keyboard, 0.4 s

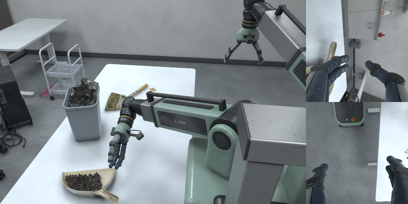R 383 451 1037, 0 100 0, -99 0 16, 126, tips 0 -75 146, 12 74 147, -12 74 147. L -152 663 657, -22 38 -90, -9 -93 -36, 35, tips 0 27 146, 12 -25 147, -12 -25 147. Camera 832, -1 53 84, 100 1 0

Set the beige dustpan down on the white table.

R> f34 L> a1 f34
